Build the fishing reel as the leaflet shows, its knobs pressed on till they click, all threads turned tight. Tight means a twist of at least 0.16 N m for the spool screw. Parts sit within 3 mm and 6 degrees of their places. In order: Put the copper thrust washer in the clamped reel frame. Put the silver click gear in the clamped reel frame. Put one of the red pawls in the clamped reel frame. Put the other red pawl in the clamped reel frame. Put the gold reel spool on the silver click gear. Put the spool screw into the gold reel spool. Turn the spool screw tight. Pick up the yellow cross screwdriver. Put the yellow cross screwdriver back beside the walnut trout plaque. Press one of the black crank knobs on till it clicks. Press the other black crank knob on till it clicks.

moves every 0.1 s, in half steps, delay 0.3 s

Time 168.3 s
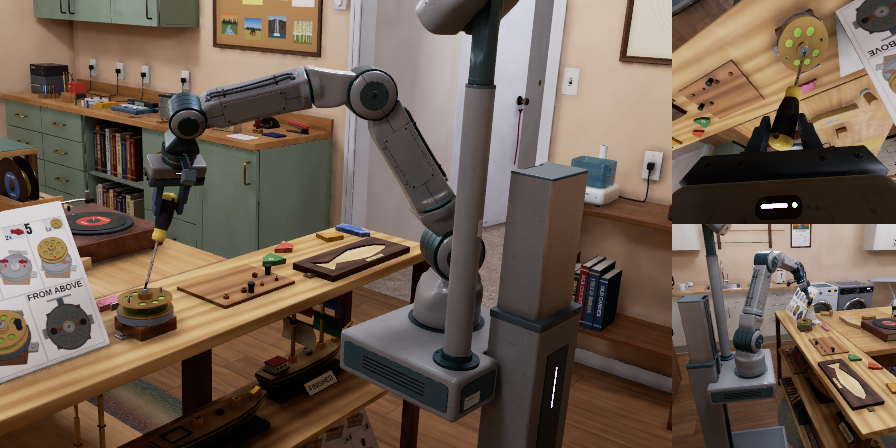C516 R423606624478592531411494454040e523537619

R560524579485518491500
R516516521493508493500
R488514481501500494494
R497500490
R504496500500500500494
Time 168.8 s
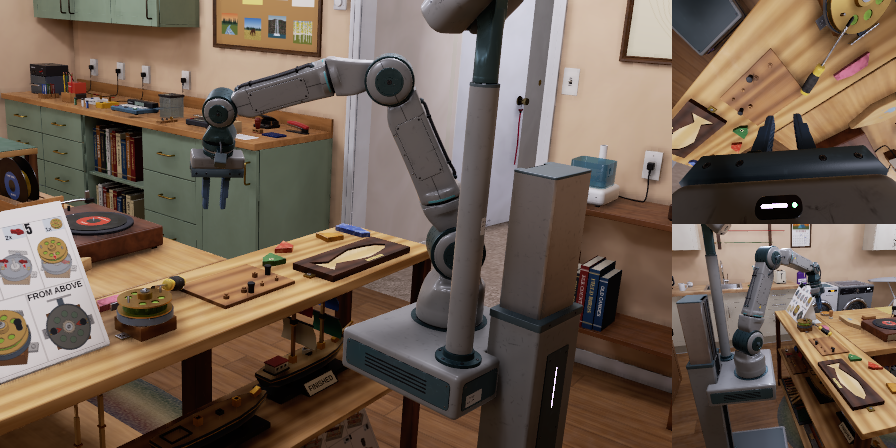C516 R439611649492597521404498473027e529534628

R500500500
R500502502500500500495
hold
R502500502500500500497
hold
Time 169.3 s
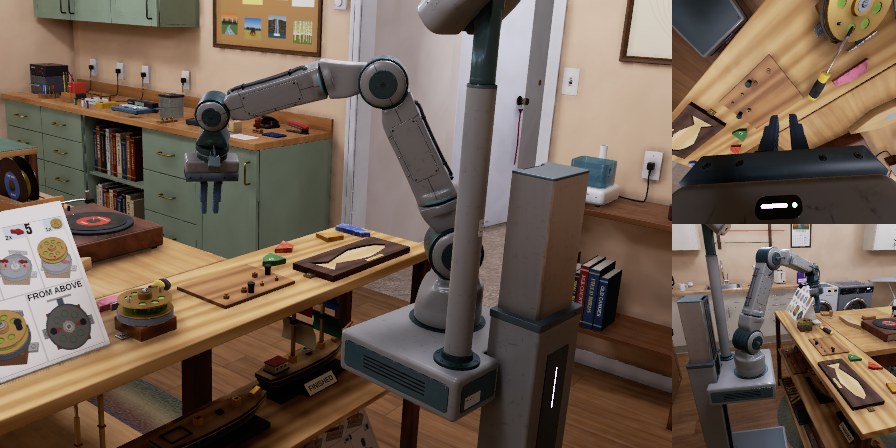C516 R439611647492597522404499472009e529534627

R498502500498500500540
R492510501490502497540
R482522502480504494540
R472536504473506492512
R468540503469508491500
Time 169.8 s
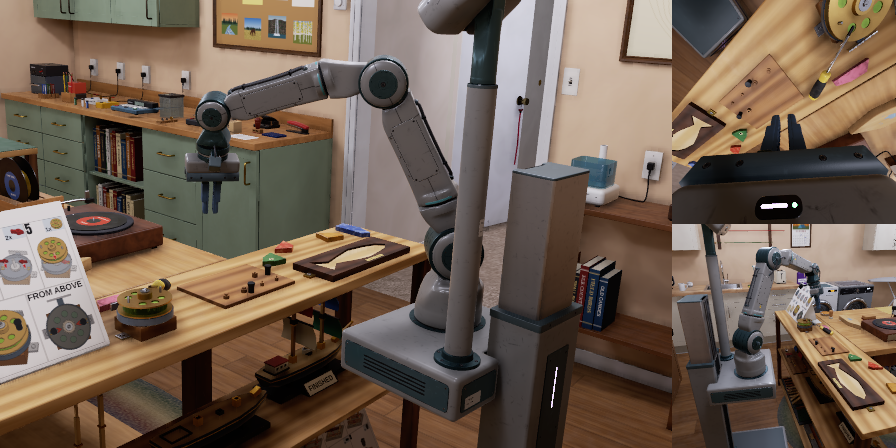C516 R438611648493598519404499473040e527535628

R466544503465508491500
R464544503463508491500
R463544505462508493500
R464544503464508493500
R466544503464508493500
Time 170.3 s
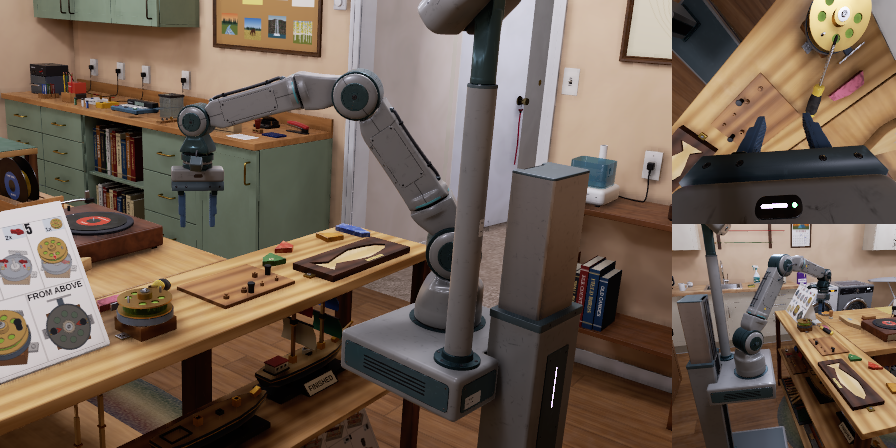C516 R430622648502600490402500479052e513545637

R464544503462508495500
R466544503462510495500
R466544503462510495500
R464544501462508497500
R466546503464508497500
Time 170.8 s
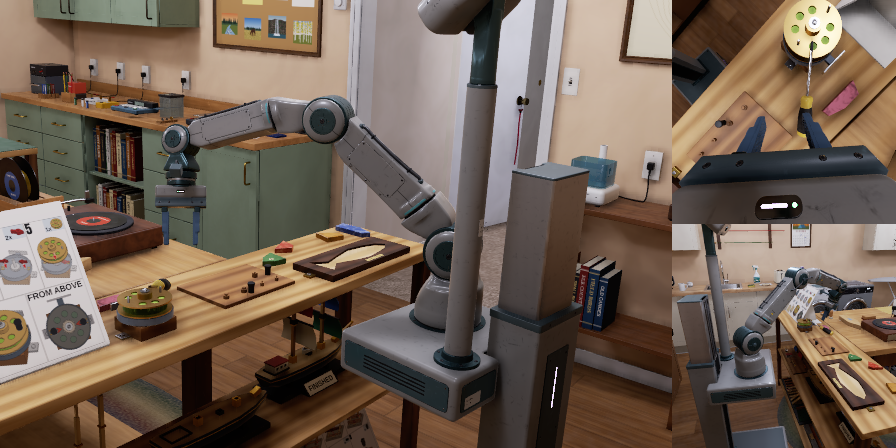C516 R420633649505591458401500487052e500561651

R468548501466508497500
R474548502472508498500
R484546501482504498500
R494536499492502499500
R498518498
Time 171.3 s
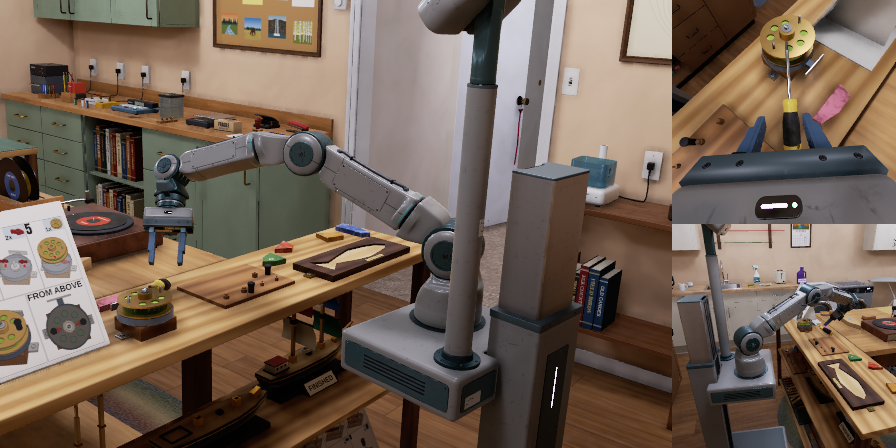C516 R412646650504573432400500495052e490583662

hold
hold
R498518502504500500500
R496534504506500501500
R498538504
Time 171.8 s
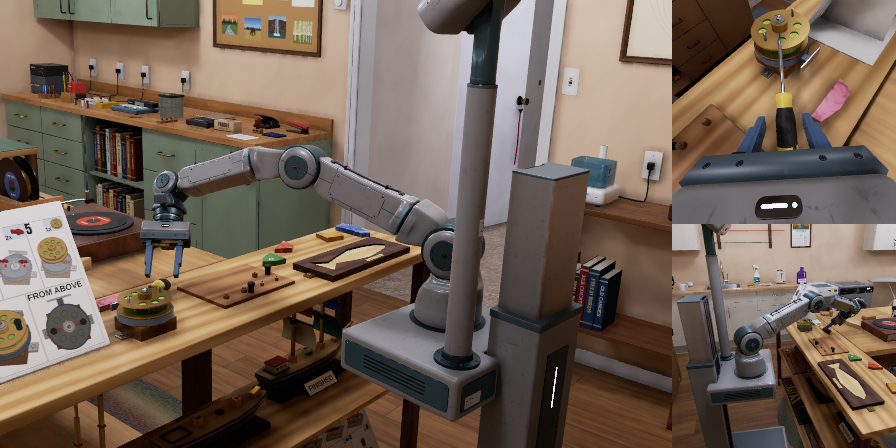C516 R411650650504571429400500495052e489587664

R500526502
R502516500
R500506500
hold
R500498500502500500476
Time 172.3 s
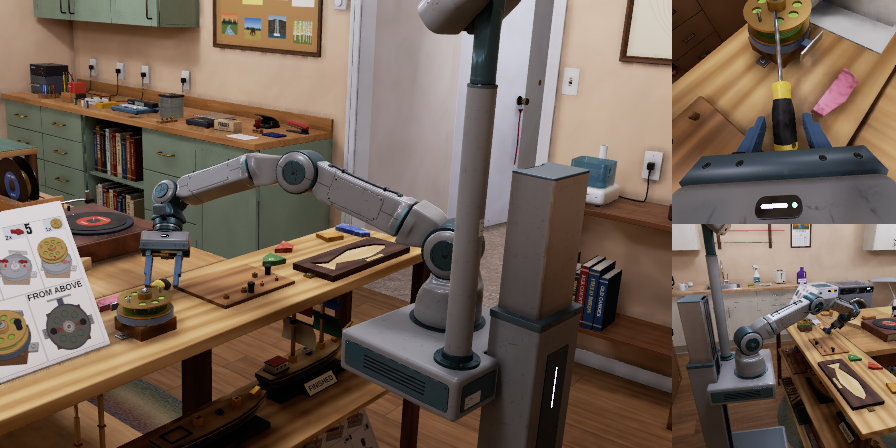C516 R410658651503572431400500495052e488590664

hold
R500498500500500500500
hold
hold
R502500500500500500493
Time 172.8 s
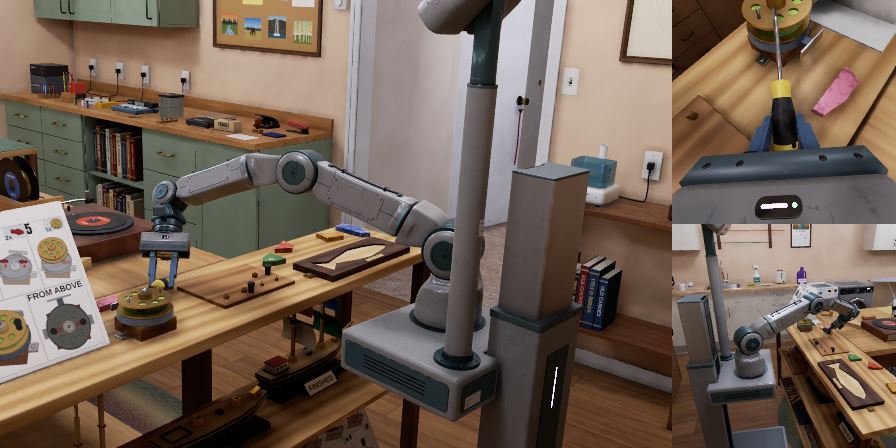C516 R410658651503573432400500495033e488590664

R500500500500500500504
hold
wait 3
R504478502
R509460509500502500500
R530462531504506502500
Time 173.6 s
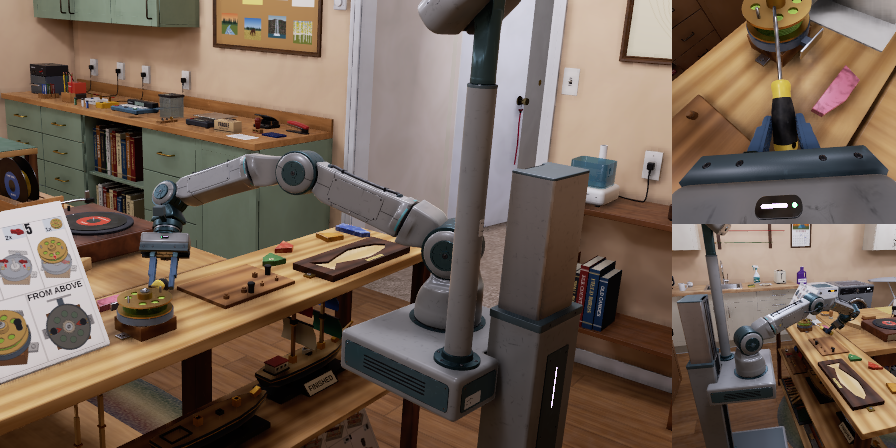C516 R410658651503573432400500495033e488590664

R551480556506512501500
R568492572506514501500
R574498578508514499500
R574500580508514499500
R574500580508514499500
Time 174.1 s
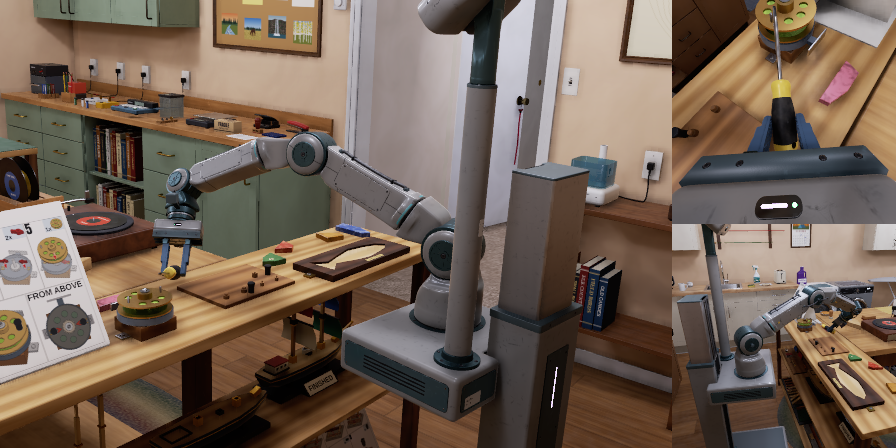C516 R420651661498575434400500503033e496576668

R576500581508514499500
R576500581508516499500
R576500581508516499500
R576502581508514497500
R576502579508514497500
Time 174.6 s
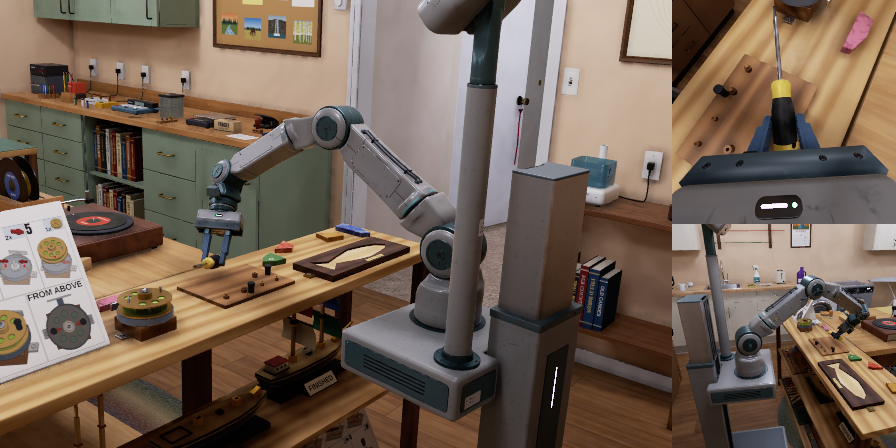C516 R439652681490580441401500516033e510563674

R576502579508516497500
R576500581508516499500
R576500581508514497500
R574500580508514497500
R574500578508514497500
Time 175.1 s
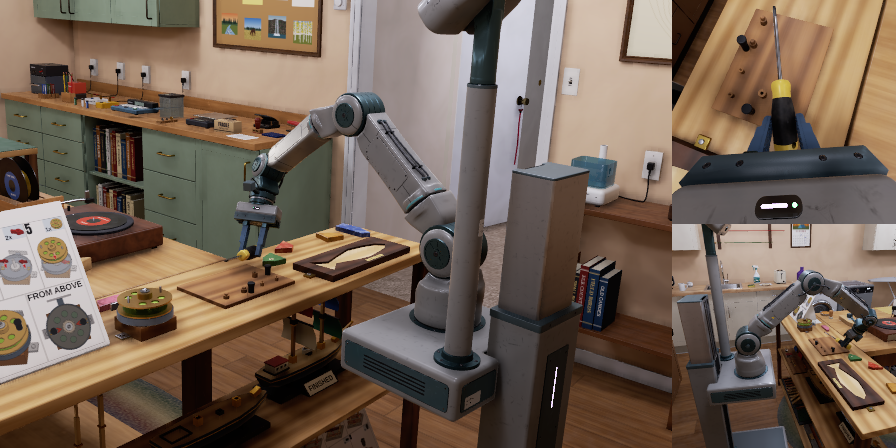C516 R459652702484584449405500530033e521557678

R576500579508516497500
R576500581508516497500
R576502581508516497500
R576502581508514495500
R576500579508514495500
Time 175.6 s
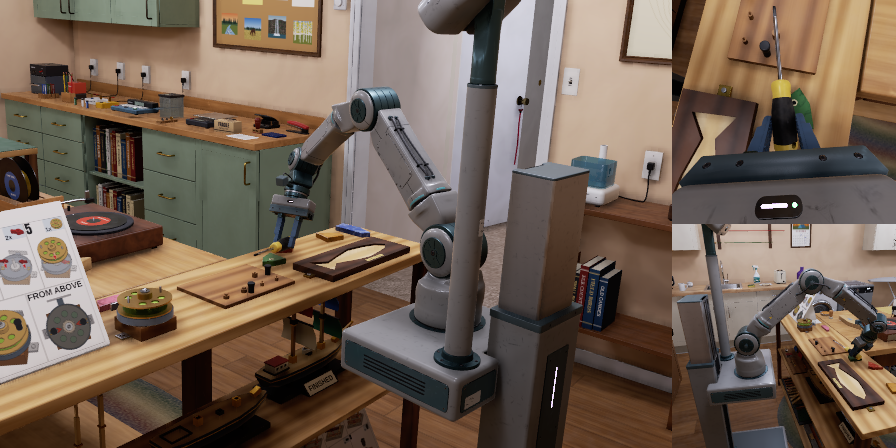C516 R479652723480588458410500543033e530555683

R576500579506516495500
R576502581506516495500
R576502581508516495500
R576500581508514497500
R574502576506514497500
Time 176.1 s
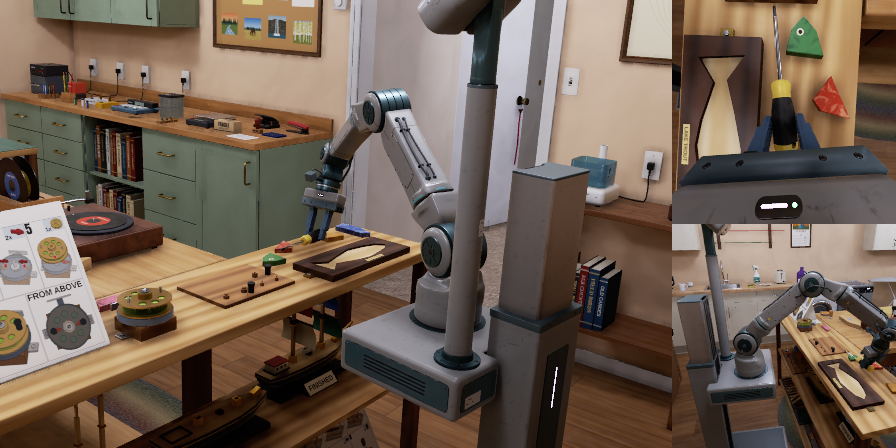C516 R499653744479592467417501556033e537558690

R565508568506514495500
R552512554504512494500
R531520535504506498500
R515530515502502500500
R502528504
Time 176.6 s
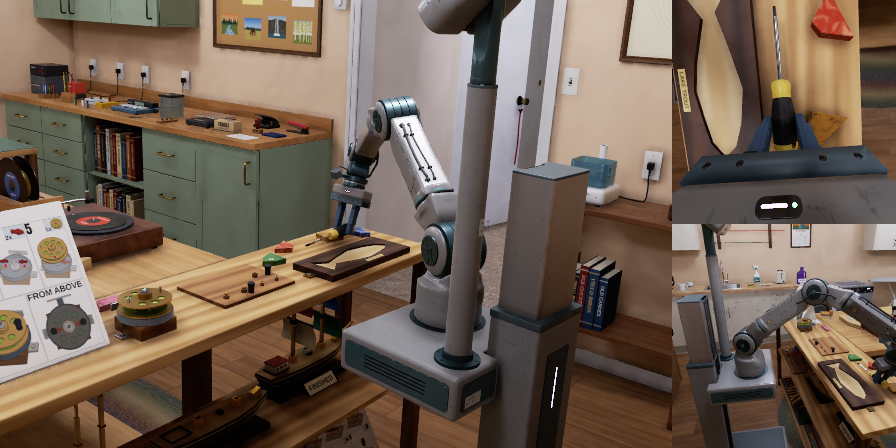C516 R517654763479595475424501566033e543563698

R500520500
R500512500
hold
hold
hold
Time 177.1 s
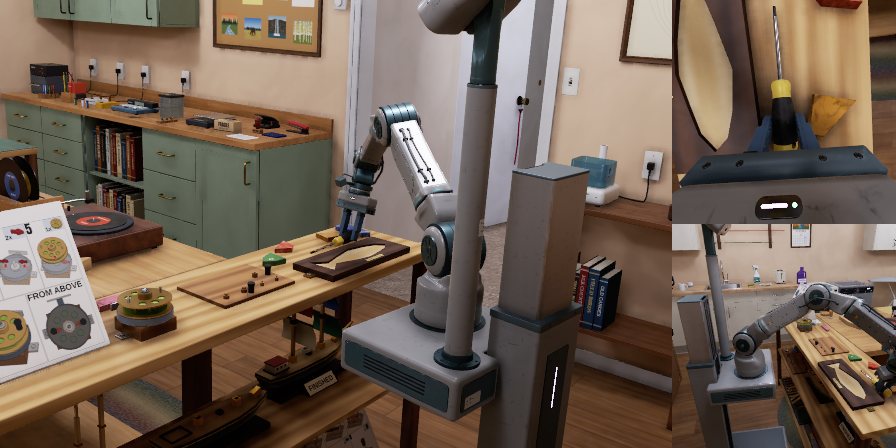C516 R519661765479595476425500566033e543566701

hold
hold
R498498498
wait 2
R500500500
hold
R500500500500500500510
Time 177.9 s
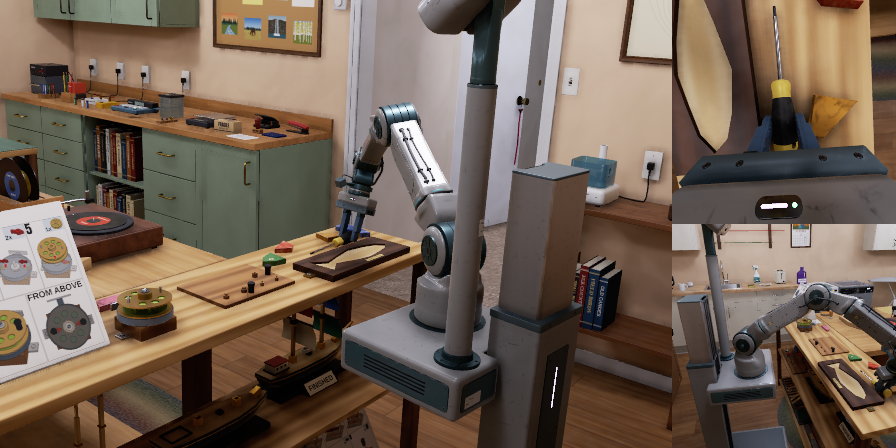C516 R519661765479595476425500566033e543566700

R500500500500500500509
hold
hold
hold
hold
hold
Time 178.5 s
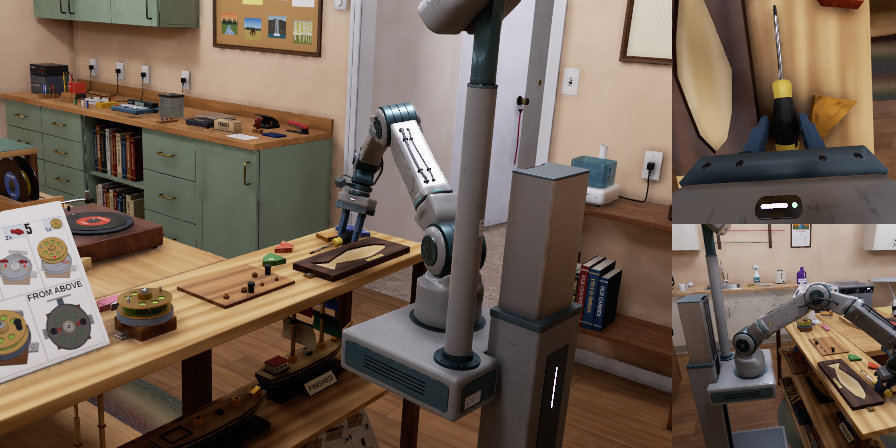C516 R519661765479595476425500566042e543566700

hold
R500476500
R494454496500502500500
R472450474498510502500
R446464447496518504500
R428478430494522505500
R424488423493524507488
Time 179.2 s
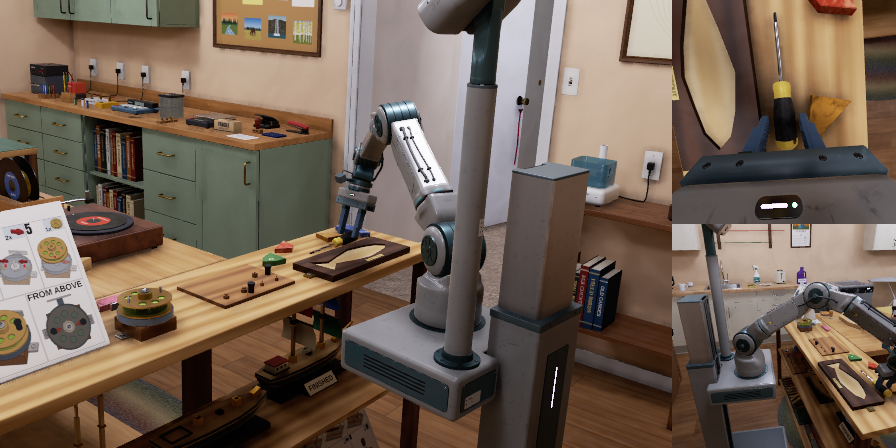C516 R518655764479595477426500567042e543562697

R424494419493524507500
R427494418495524508500
R431494414495522508500
R435494412495522508500
R437496410495522508500
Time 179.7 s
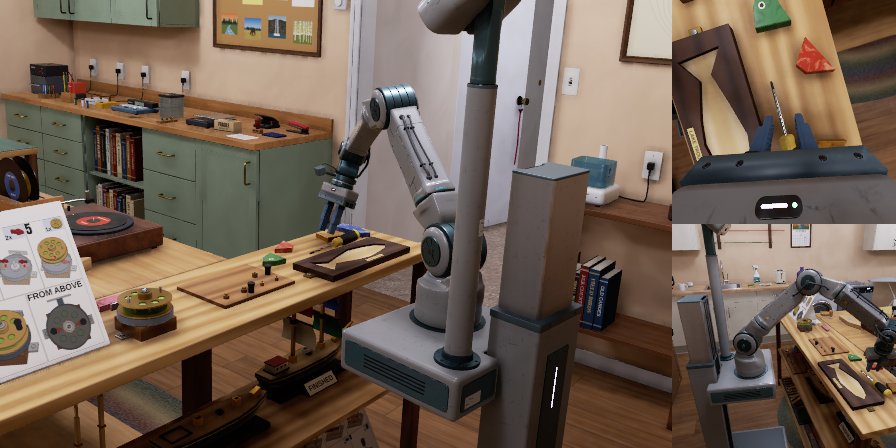C516 R499650745469592477441500581030e539551684

R439496409495520508500
R444496407495520508500
R448494405497520508500
R452494404497520508500
R454494402497520508500
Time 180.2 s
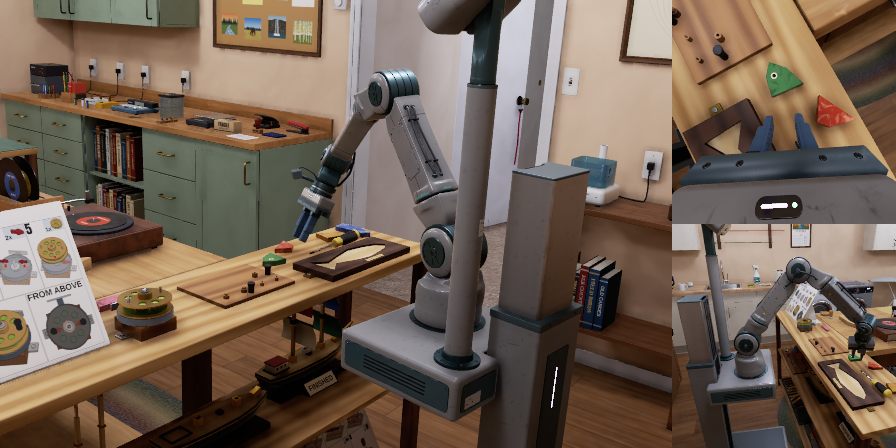C516 R482649721458589481459500591030e538542670

R458496402497520508500
R460496400498520506500
R466496399498520506500
R468494397497520508500
R472494397499520510500
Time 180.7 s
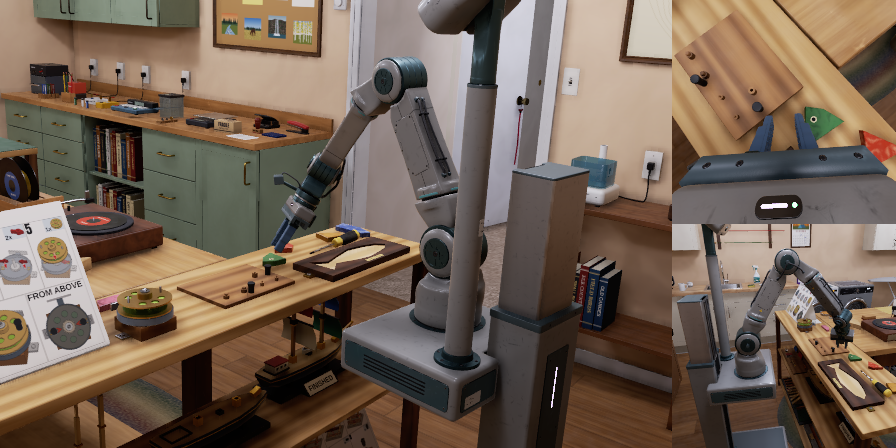C516 R469648696449585488476500597030e540534656

R476494398499518508500
R480496404499518506500
R483498412499516506500e505490458
R489510435498512504500e489496463
R493522461498508502500
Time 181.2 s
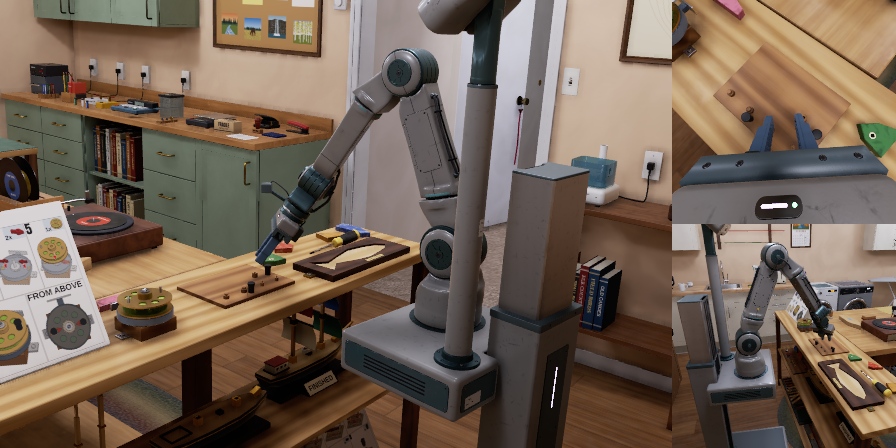C516 R462647669443582497494500600030e545530644

R495522486500504502500
hold
hold
hold
R500500500
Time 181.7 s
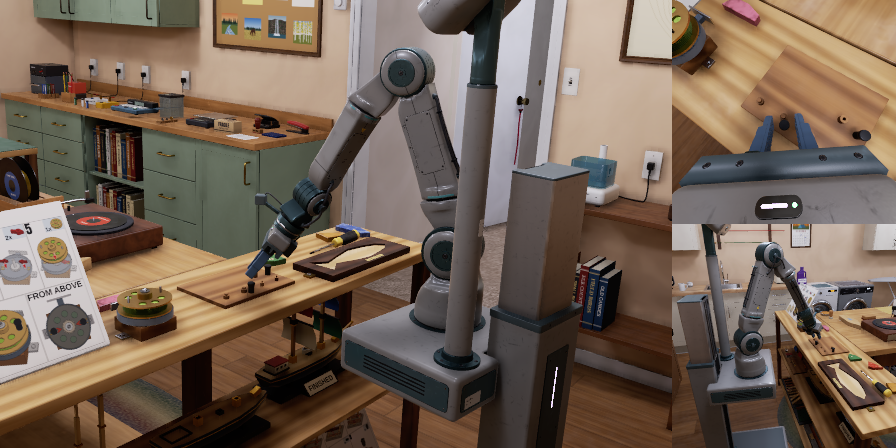C516 R459650657440580501502500600030e541530639

hold
R500504500
R498520500
R498534498
R498536498
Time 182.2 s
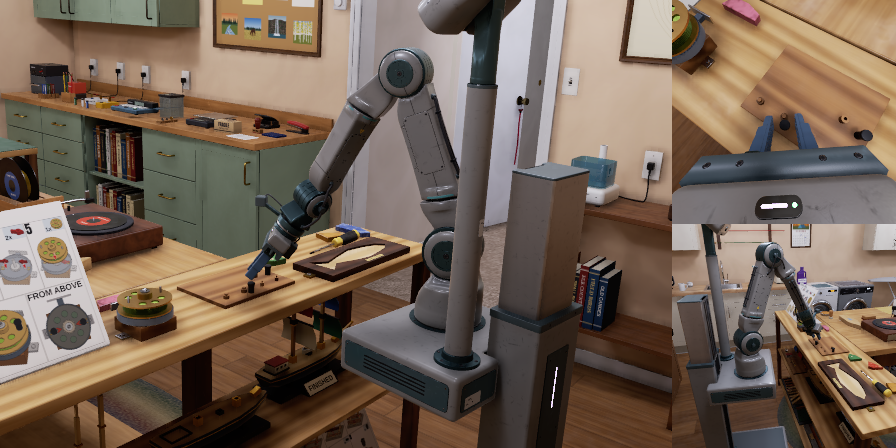C516 R459650657440580501502500600030e540530639

R500526500
R502514502
R500504500
hold
hold
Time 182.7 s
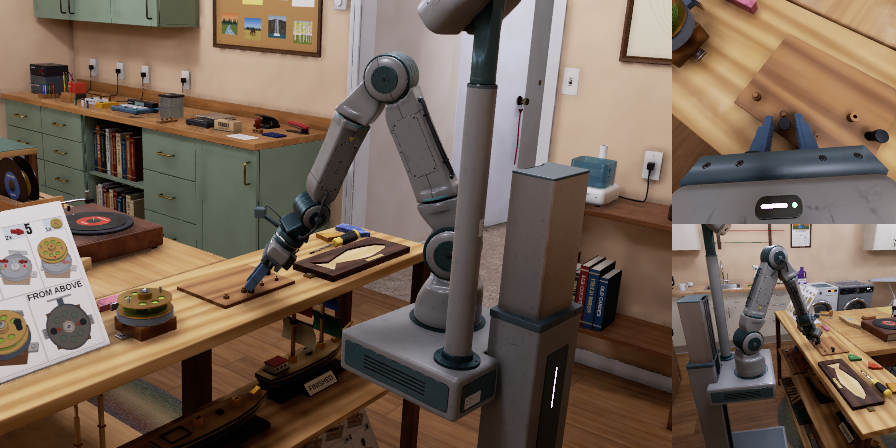C516 R459657657440580501502500600030e533533639

R500500500500500500470
hold
hold
hold
hold
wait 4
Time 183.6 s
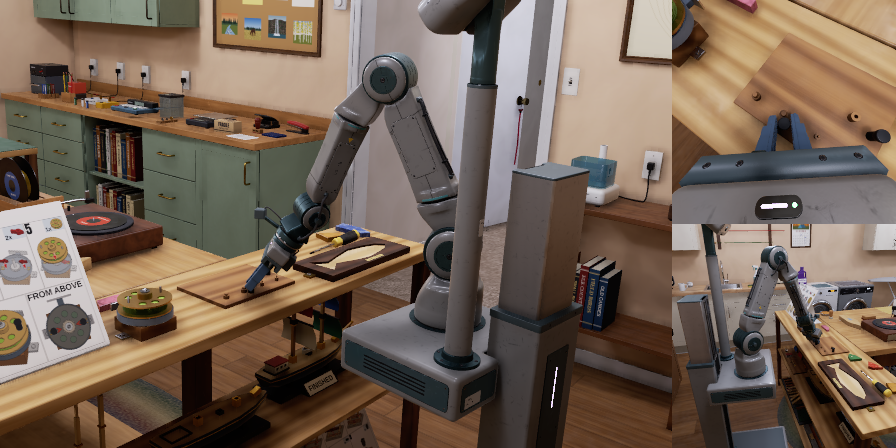C516 R459657657440580501502500600016e532533639

hold
R496480498
R489460489
R471450467500498500500
R450454446
R435462432500496500500
R432468428
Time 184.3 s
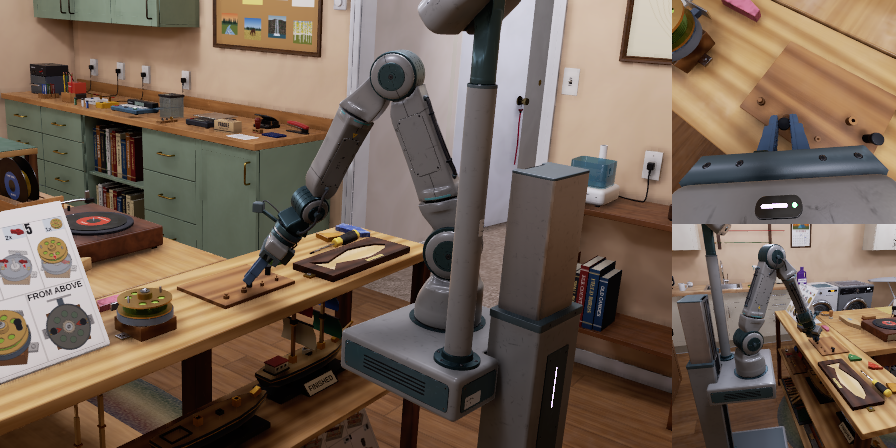C516 R456651654440580501502500600016e538531638

R432472428500496500500
R430474424500494500500
R430474426498494502500
R432474426498496502500
R432474426500496500500
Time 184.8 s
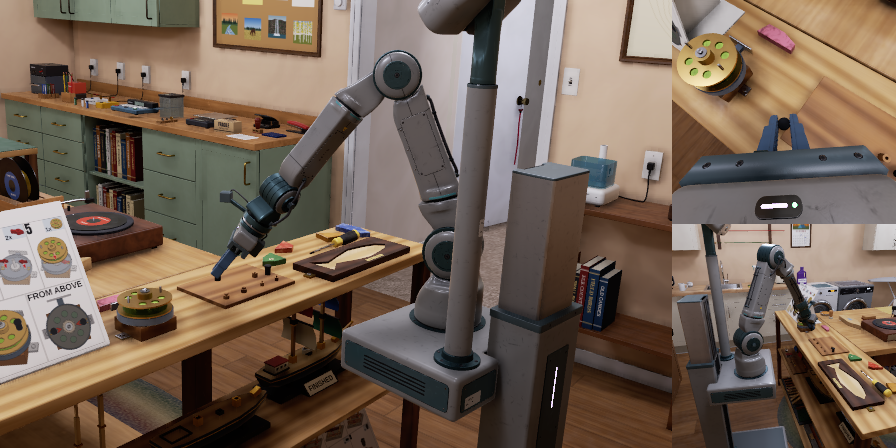C516 R438642635440580499498499600016e535532638

R430474424500494500500
R430476426
R432476426500496502500
R432474426500496502500
R435478432500496500500
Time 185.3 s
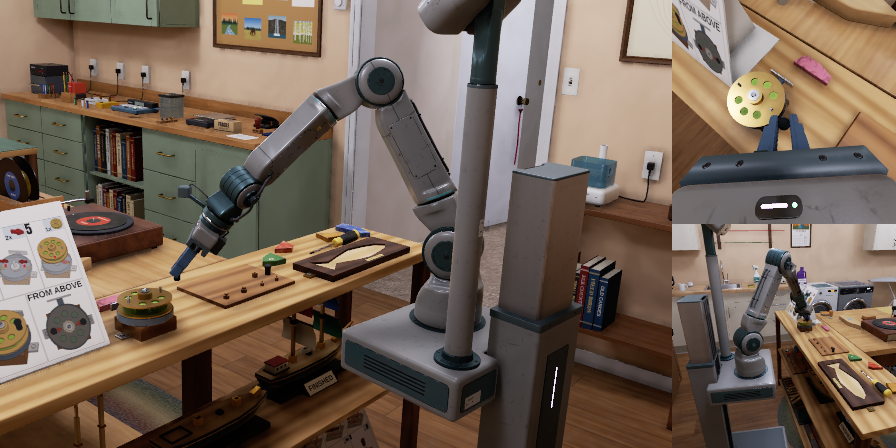C516 R420636616440580496494500600016e523538639

R448492446500496500500e455528480
R463508459
R480522478500498502500
R491528493
R498518500
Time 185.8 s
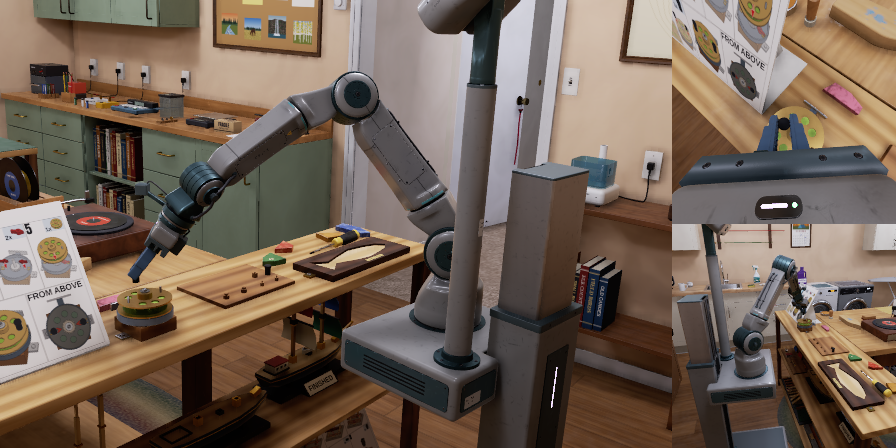C516 R405633600440580494491500600016e511545635

hold
R502500500
hold
hold
hold
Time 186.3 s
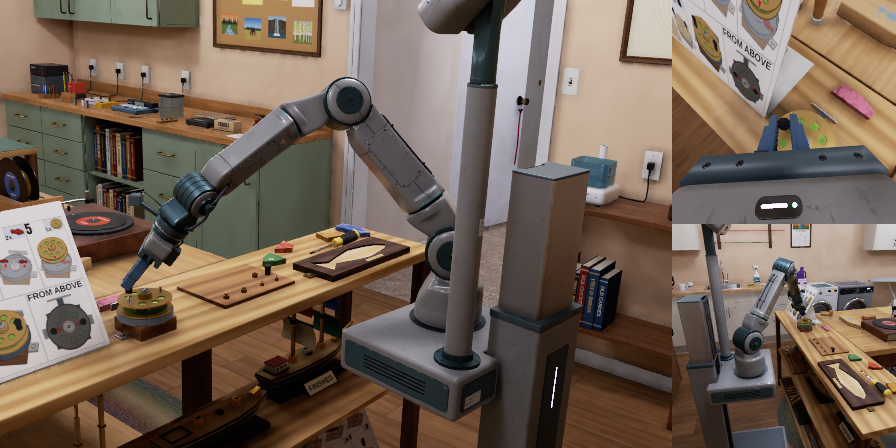C516 R404637598440580494490500600016e509547633

hold
R502500502
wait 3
R498506498
R496512496
R496514496
R498510498
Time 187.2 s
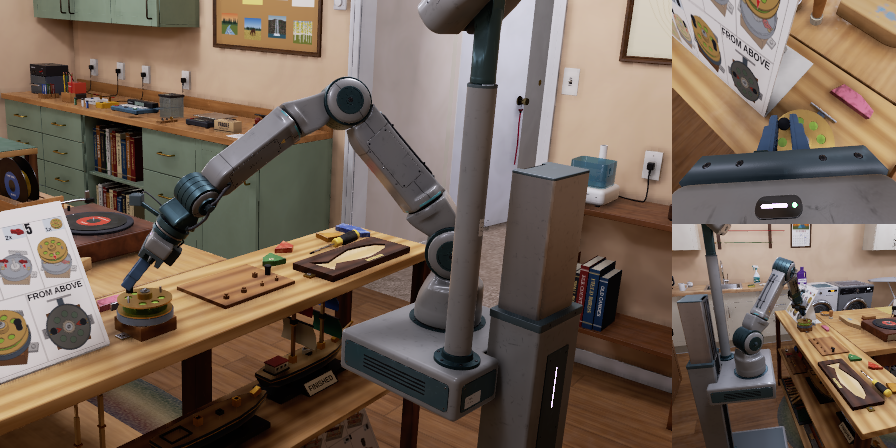C516 R404637599440580494490500600016e509547633

R500512500
R502514500
R502510500
hold
R500500502
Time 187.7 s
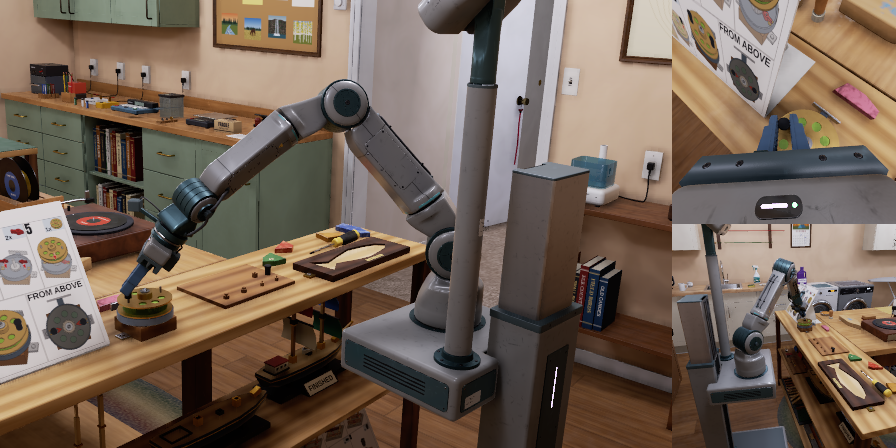C516 R403640598440580494490500600016e507548632

hold
R500500500
hold
R500504500
R500514500
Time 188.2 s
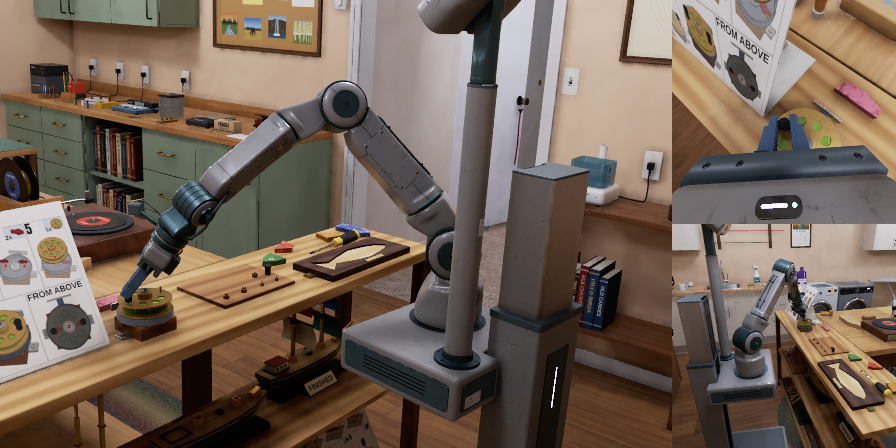C516 R403641598440580494490500600016e507549632

R500520500
R502524500
R502528500
hold
R500528502
hold
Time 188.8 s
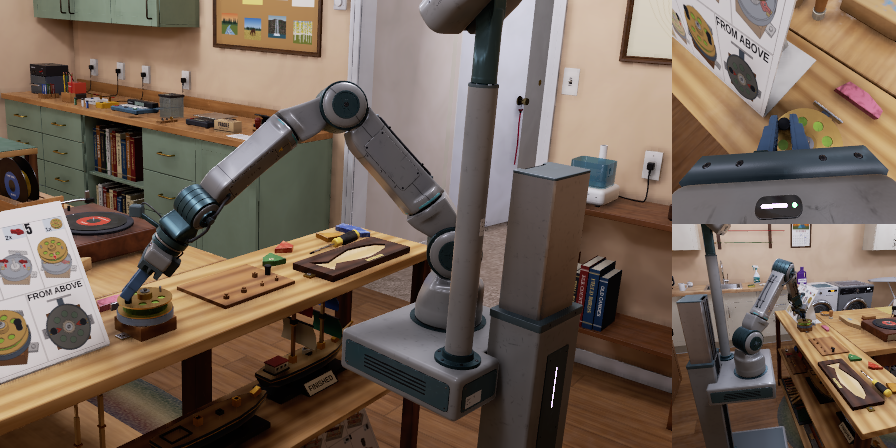C516 R403642598439579494490500600016e507549630

hold
R500508502
R500494502
R500492502
R500492502
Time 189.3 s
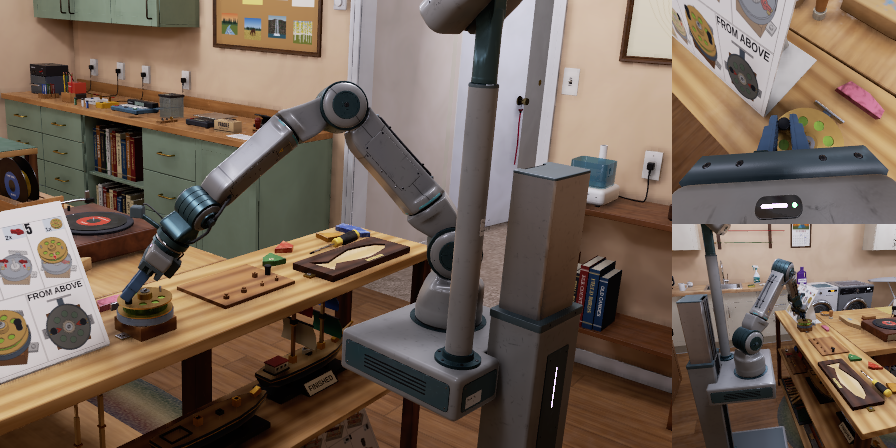C516 R404642598439579494490501600016e507549631

hold
hold
R500494500502500500511
hold
hold
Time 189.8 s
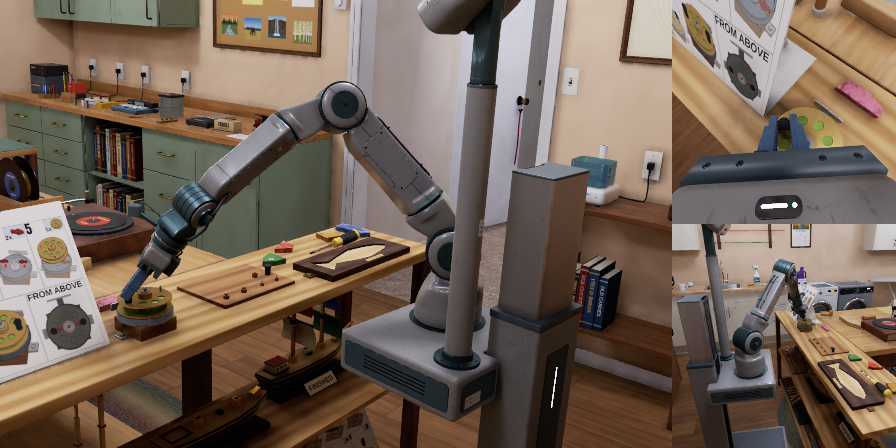C516 R403642598440580494491501600016e507549632

hold
hold
hold
R504478504
R509456513
R529462543500506502500
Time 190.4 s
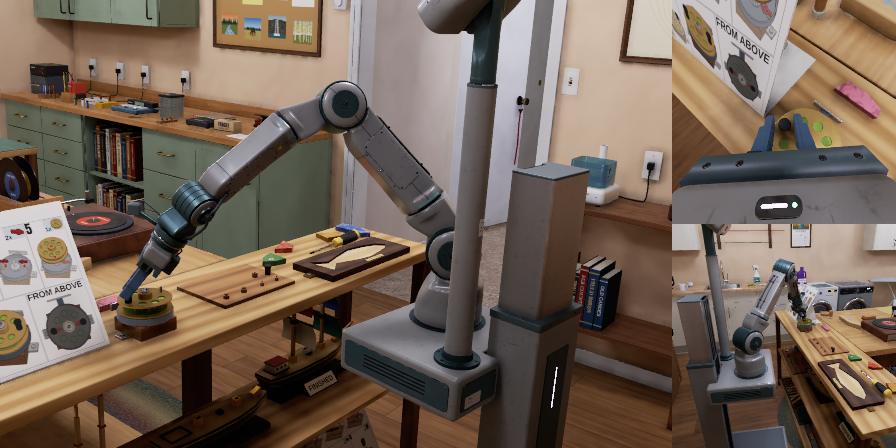C516 R403641598440580494491500600027e507549632

R550486572500512500503
R563504590500514500500
R564510596500514500500
R564512594500514500500
R564512594500514500500
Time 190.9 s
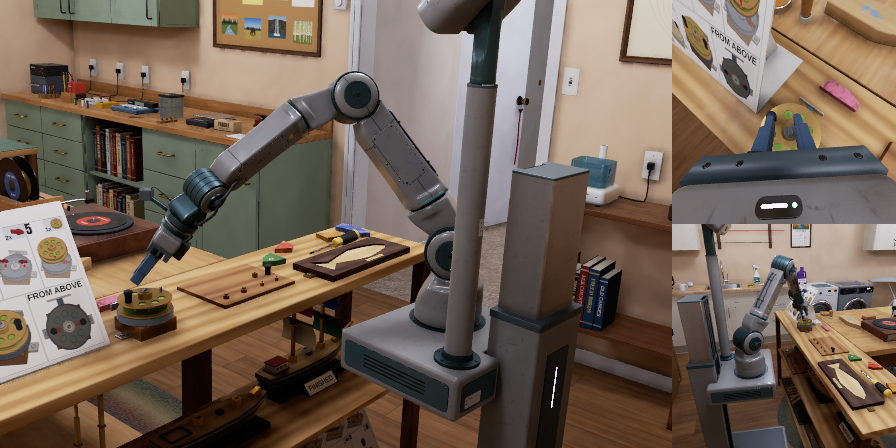C516 R411635609440580498496500600030e518541636

R564514594500514500500
R564514596500514500500
R564514594500514500500
R564512594500514500500
R564512594500514500500
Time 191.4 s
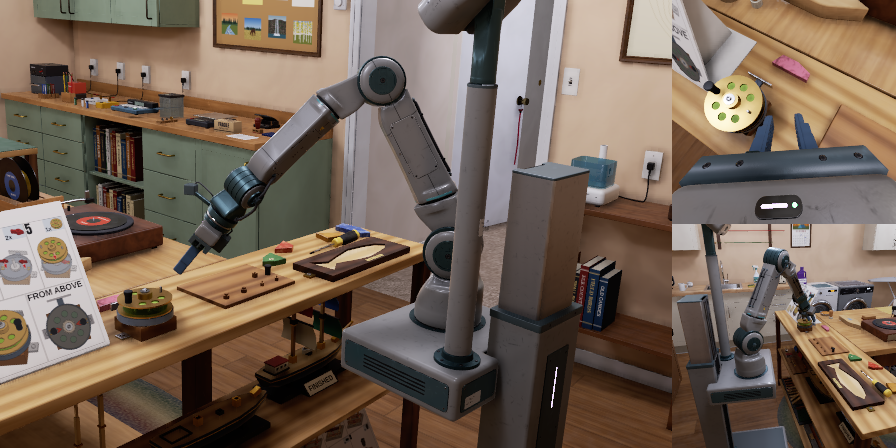C516 R428639633440580505508500600030e531534637

R564512594500514500500
R565514592500514498500
R566514594502514498500
R566514596502514500500
R565512592500514500500
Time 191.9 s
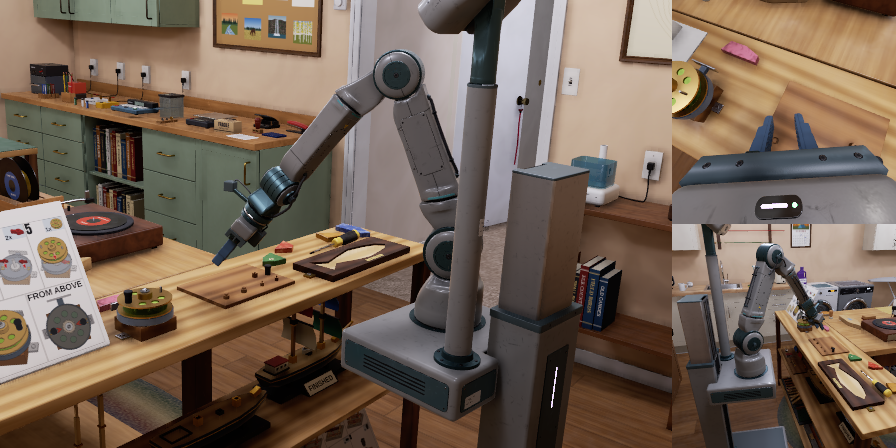C516 R445642658440579512521501598030e538530636

R563512592500514500500
R557514587500514500500
R539524557500510500500e490508521
R522530530
R507522513
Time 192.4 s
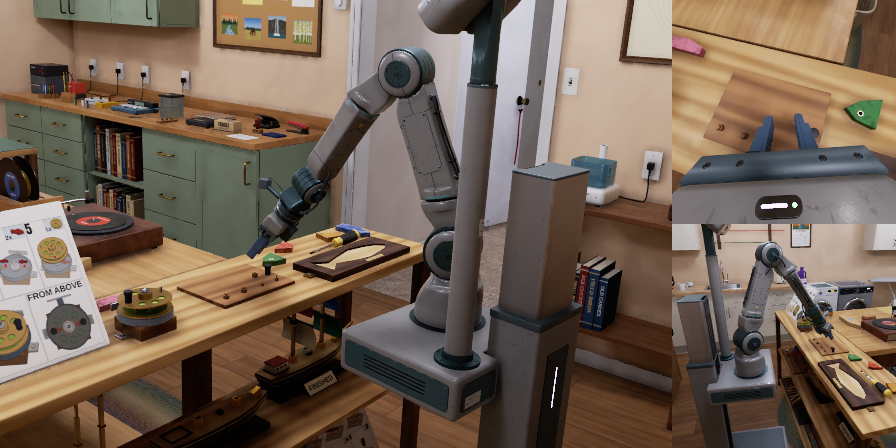C516 R462645682442579520533500594030e541530640

hold
hold
hold
R500518498
R500534498
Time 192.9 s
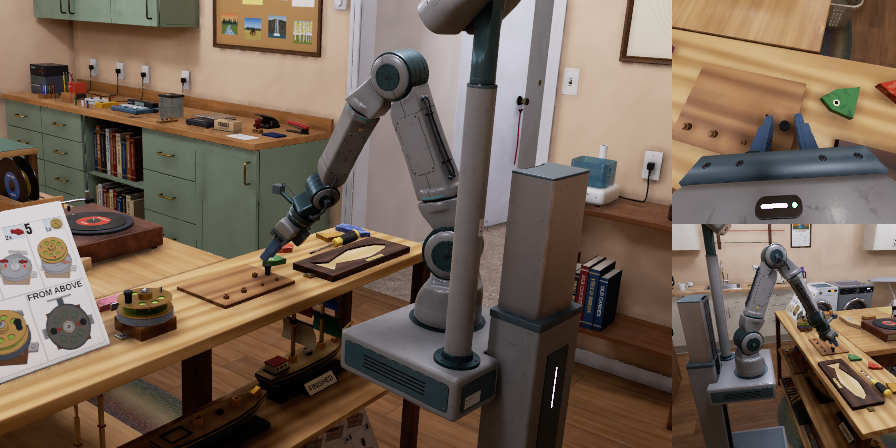C516 R466650689443579522536501593030e538532642

R498540498
R500530500
R502516500
hold
hold
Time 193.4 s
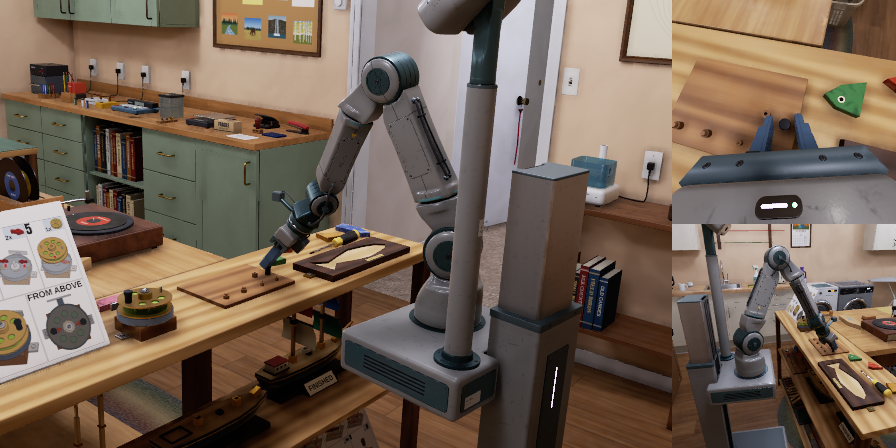C516 R466656688443579522536501593030e530535642

R500498500500500500470
hold
hold
hold
hold
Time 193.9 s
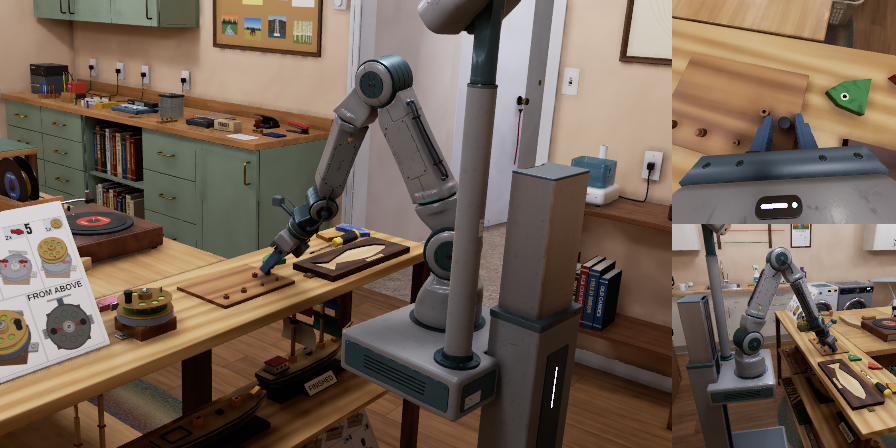C516 R466657688443579522536500593016e530535642

hold
R497482494
R489464483500498500500
R471462457500494500500
R454472432500490500500
R443478415500488500500
R443476413500488500500
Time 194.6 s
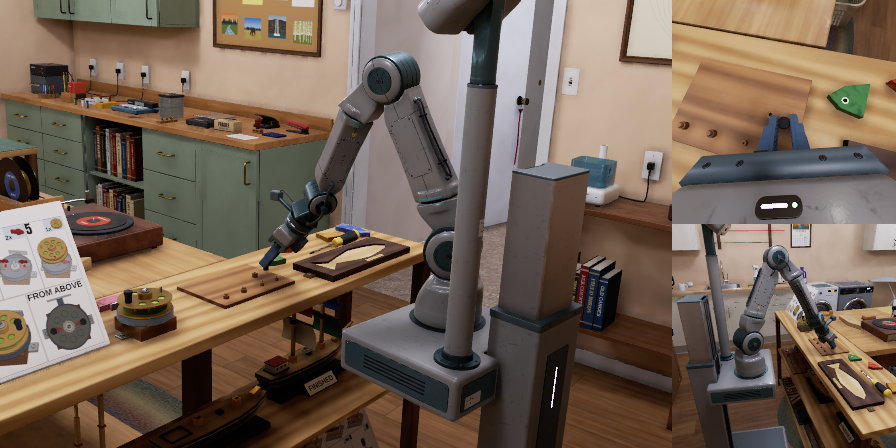C516 R464652684443579521534501594016e535533640

R443476413500488500500
R443478413500486500500
R443478413500486500500
R443476413500488502500
R443478413500488502500
